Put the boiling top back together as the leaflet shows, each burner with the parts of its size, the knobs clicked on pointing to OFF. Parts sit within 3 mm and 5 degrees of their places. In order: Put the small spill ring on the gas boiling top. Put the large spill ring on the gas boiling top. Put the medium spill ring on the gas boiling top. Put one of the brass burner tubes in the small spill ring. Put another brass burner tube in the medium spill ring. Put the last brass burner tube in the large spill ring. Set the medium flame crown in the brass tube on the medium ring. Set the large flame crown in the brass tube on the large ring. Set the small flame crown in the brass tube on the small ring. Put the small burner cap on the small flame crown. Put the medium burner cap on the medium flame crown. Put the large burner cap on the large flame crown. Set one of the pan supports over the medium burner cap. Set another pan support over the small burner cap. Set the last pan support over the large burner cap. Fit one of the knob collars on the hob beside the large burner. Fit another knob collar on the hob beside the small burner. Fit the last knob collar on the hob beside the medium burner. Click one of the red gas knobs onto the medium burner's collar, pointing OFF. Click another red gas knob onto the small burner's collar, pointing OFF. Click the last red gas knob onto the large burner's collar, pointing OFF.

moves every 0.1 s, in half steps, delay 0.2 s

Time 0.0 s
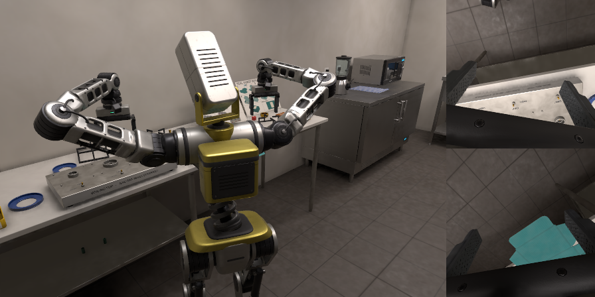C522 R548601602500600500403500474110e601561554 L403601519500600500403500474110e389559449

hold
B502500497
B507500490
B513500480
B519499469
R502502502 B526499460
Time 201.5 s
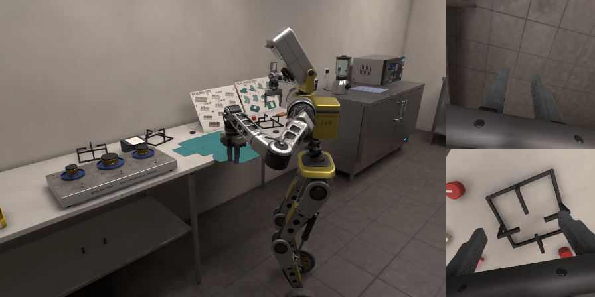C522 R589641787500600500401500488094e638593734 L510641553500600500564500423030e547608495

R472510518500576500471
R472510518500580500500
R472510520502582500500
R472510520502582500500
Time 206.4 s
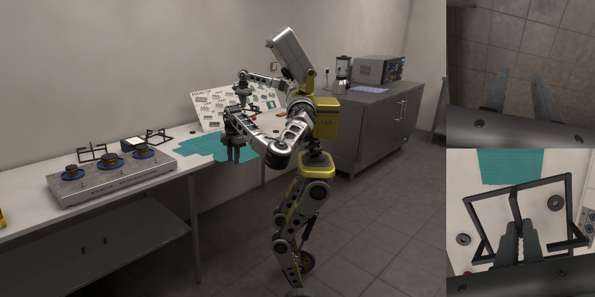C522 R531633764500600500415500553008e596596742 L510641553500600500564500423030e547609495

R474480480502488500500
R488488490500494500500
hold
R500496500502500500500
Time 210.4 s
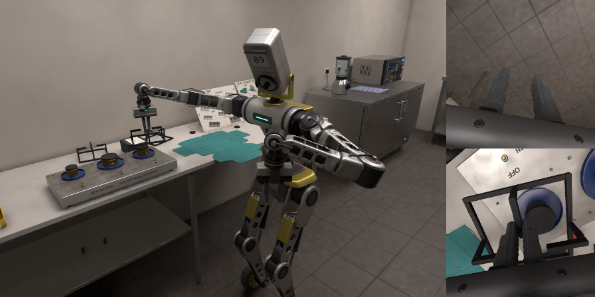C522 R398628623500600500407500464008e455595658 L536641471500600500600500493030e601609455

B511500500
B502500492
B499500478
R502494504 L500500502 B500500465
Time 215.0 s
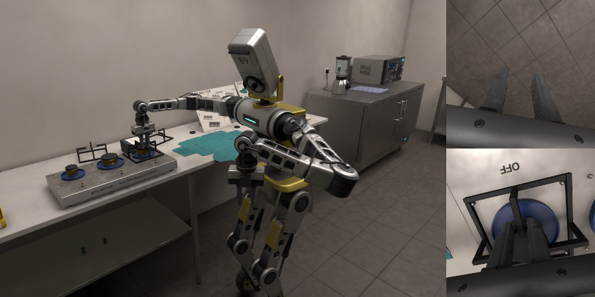C522 R397650627499600503423501436019e458601665 L517641469500600500598500482030e583609448

R532464534
R554474560
R566486574498500498500
R570494578
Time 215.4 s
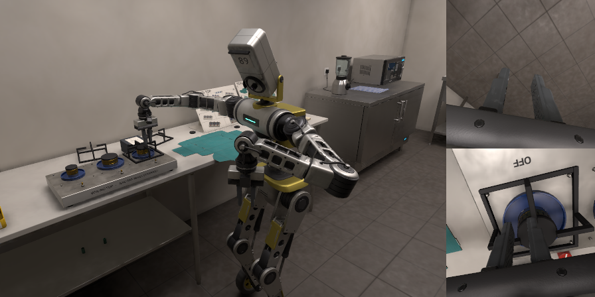C522 R402643632498600503423500436019e461599668 L517641469500600500598500482030e583609448

R570498578
R570498578
R572498578e590486543
R572498578498500498500e592490535
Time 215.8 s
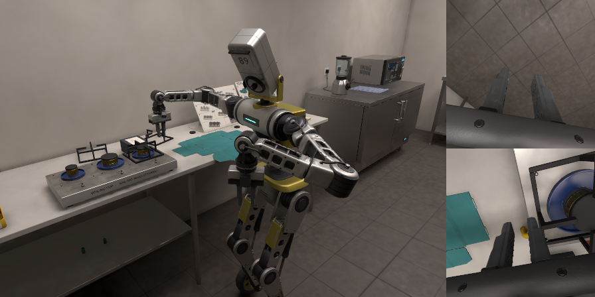C522 R418642649499600502423500436019e478595682 L517641469500600500598500482030e583609448

R570500578e590492527
R570500578
R570498578500500498500
R570498576
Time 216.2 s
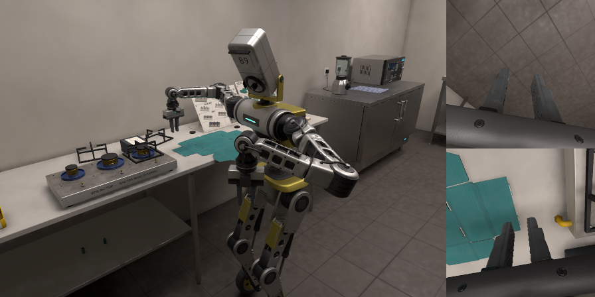C522 R435642669499600501423500436019e504592691 L517641469500600500598500482030e583609448

R562498570
R552498558e558500498
R538500542e542506498
R524500528500500498500
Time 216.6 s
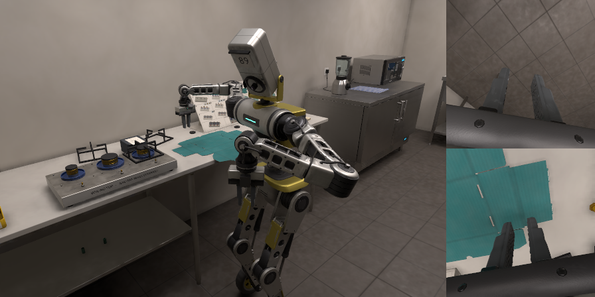C522 R449641684500600501424500436019e521590691 L517641469500600500598500482030e583609448

R512500514
R504500504
hold
hold
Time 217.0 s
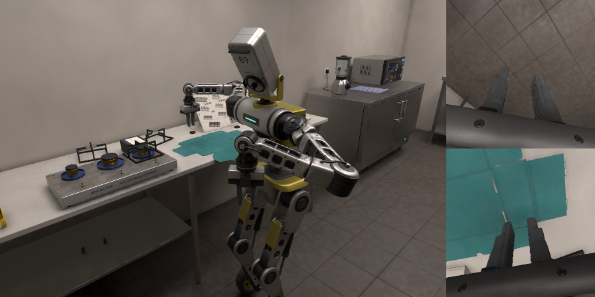C522 R452641688500600500424501436019e524590691 L517641469500600500598500482030e583608448

B502500499
B509500496
B520500491
B531500485
B540499480
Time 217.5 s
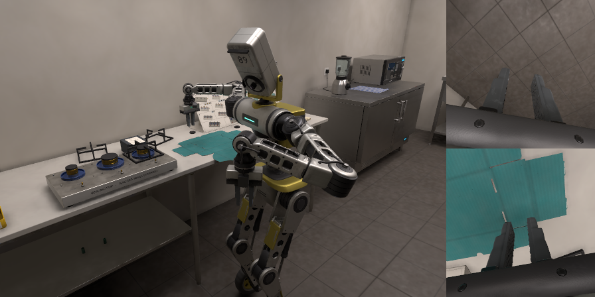C522 R451641688500600500423500437019e522590690 L513641468500600500598500481030e577608445

B547499477
B553499474
R500500500500502500500 L498500500 B559498471
B563498469
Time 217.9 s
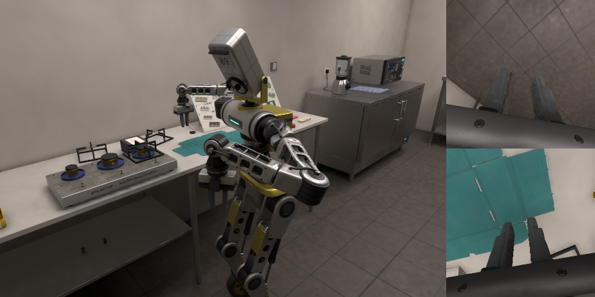C522 R441641685500600500418501442019e512590682 L487641462500600500597500474030e550608435

B566498468
B566498468
B565498469
B562498470
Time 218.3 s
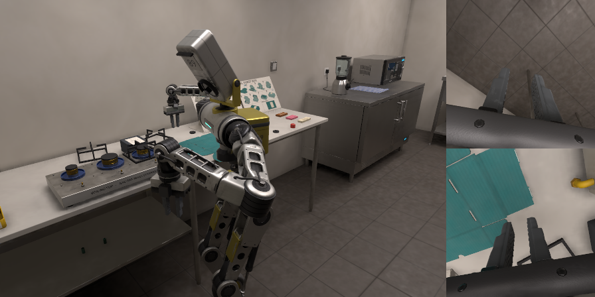C522 R426641683500600500413501451019e497590673 L450641456500600500593500464030e510608423

B558499471
B552499474
B545499478
B537499482
